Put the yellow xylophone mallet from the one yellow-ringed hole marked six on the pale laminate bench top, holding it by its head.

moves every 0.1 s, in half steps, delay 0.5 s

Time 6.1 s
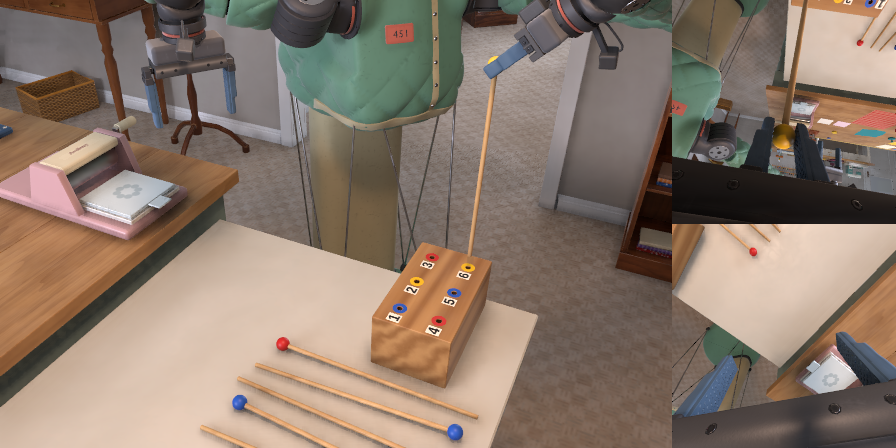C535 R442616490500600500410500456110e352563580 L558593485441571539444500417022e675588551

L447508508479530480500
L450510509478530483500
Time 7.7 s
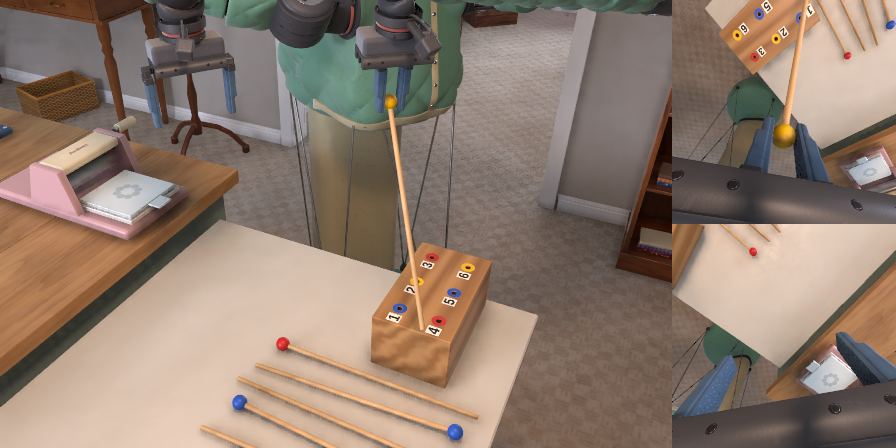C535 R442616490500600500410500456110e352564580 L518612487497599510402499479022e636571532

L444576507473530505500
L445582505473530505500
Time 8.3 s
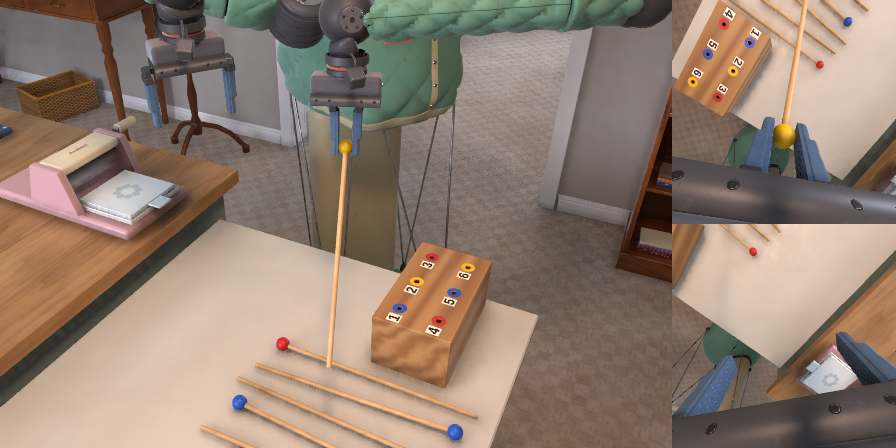C535 R442616491500600500410500456110e352564580 L501632488498598481401500512022e626575528

L444598507475530512500
L446598506475530512500
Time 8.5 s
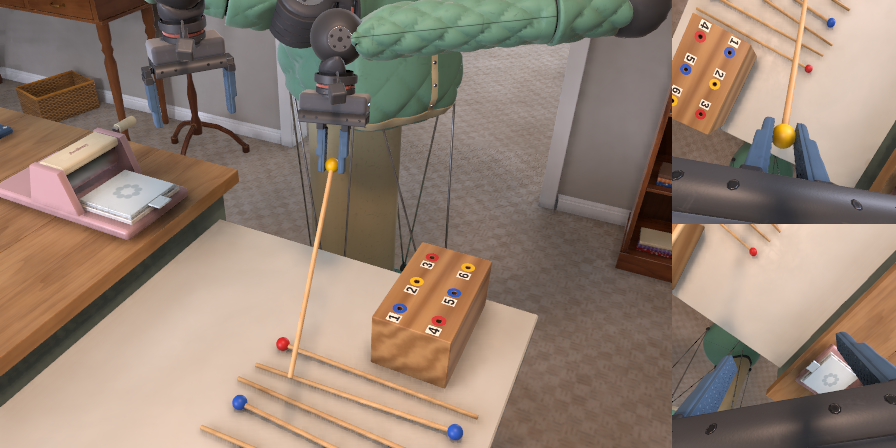C535 R442616490500600500410500456110e352564580 L495641488494596472403500523022e623578526

L446604506476530514500
L447602505479528515500e484598496
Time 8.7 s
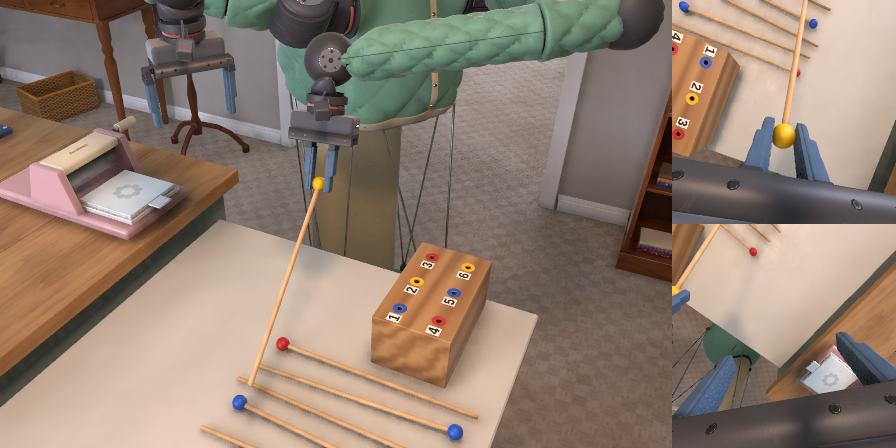C535 R442616490500600500410500456110e352564580 L489651488488593465406500533022e621583525

L452604505481526516500e484608500
L459608505483524515500e484610505
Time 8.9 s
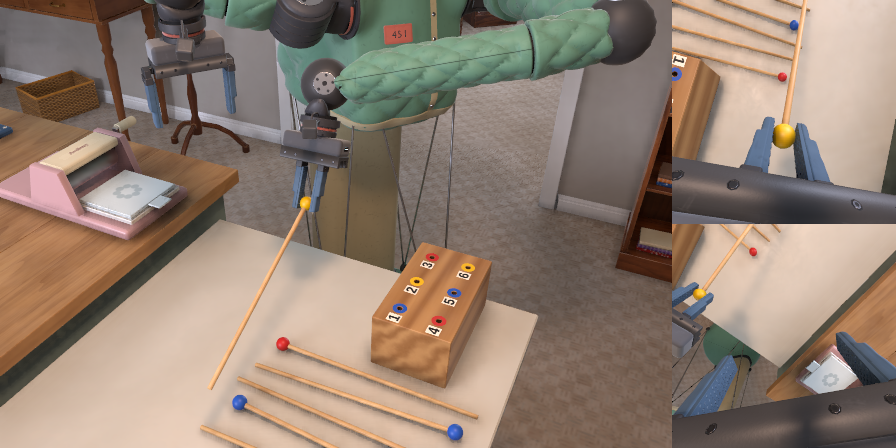C535 R442616490500600500410500456110e352564580 L483661489480589459410500543022e619589524

L468604505487518513500
L481600504492510507500
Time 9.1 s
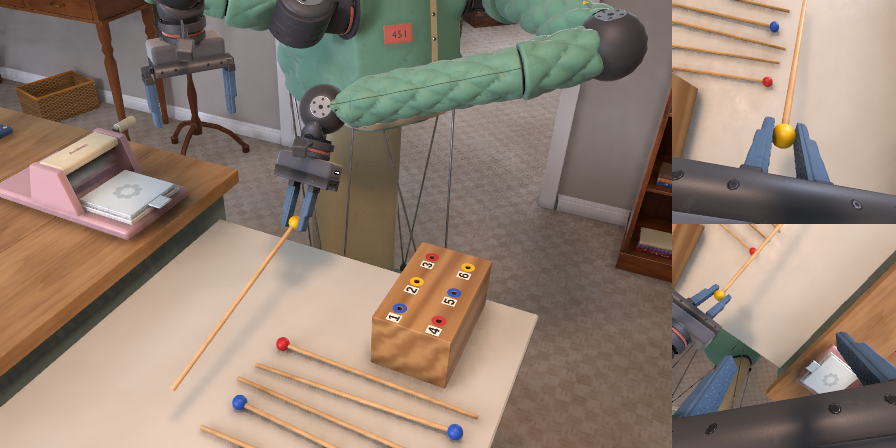C535 R442616491500600500410500456110e352564580 L479669489474585455414500550022e617596523

L492586502498504504500
L498566501
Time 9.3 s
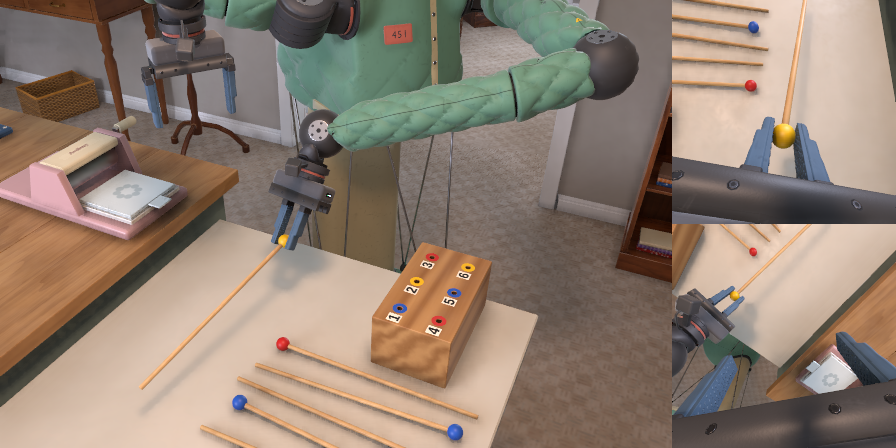C535 R442616490500600500410500456110e352564580 L473679489465580452419500559022e615604522

L501544502
L502522503
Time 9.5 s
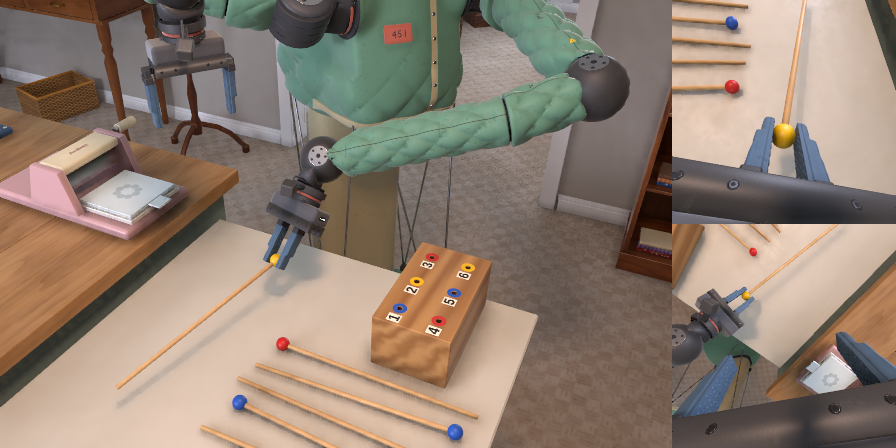C535 R442615490500600500410500456110e352564580 L468693490455574450426500567022e614615523

hold
L503498501
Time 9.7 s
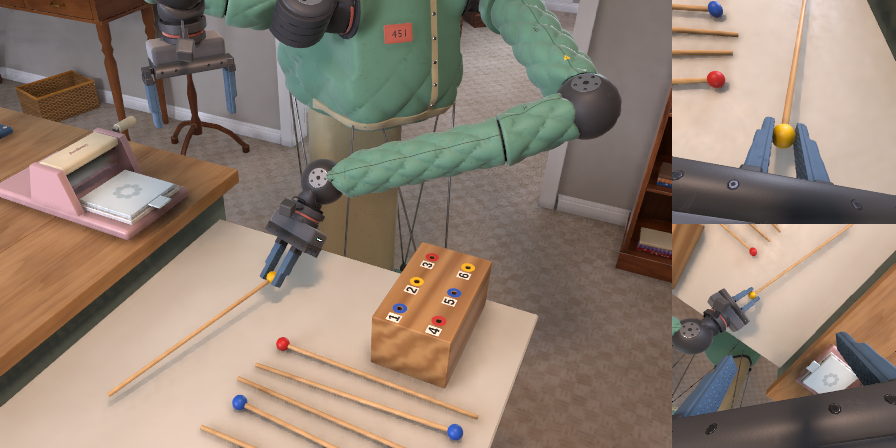C535 R442616490500600500410500456110e352564580 L466704490452572450428500569022e613624524

hold
hold
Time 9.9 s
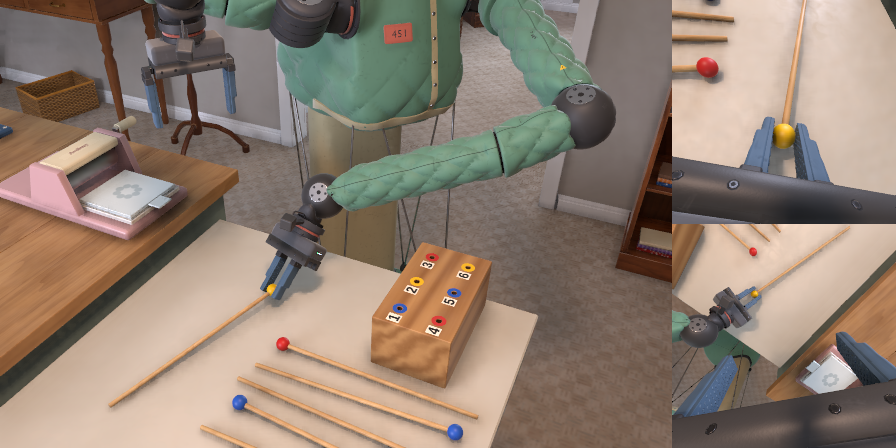C535 R442616490500600500410500456110e352564580 L465710490451572450428500570022e612630525

hold
L499496503
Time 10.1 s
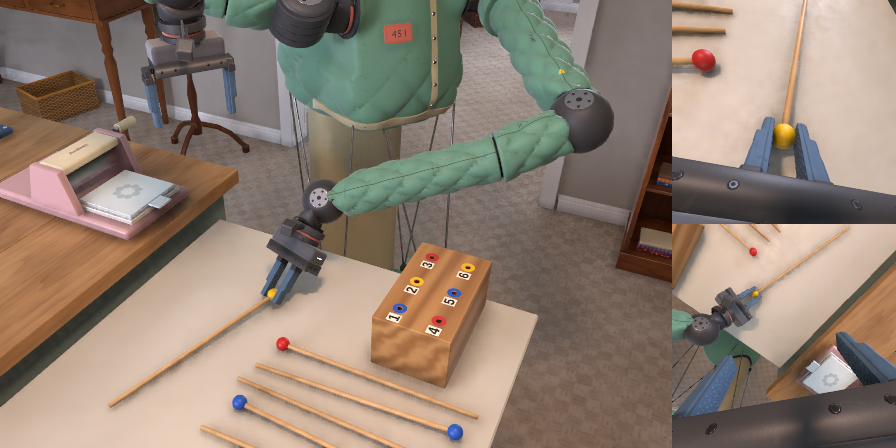C535 R442616490500600500410500456110e352564580 L465712490451572450428500570022e612632525

L498496501
hold
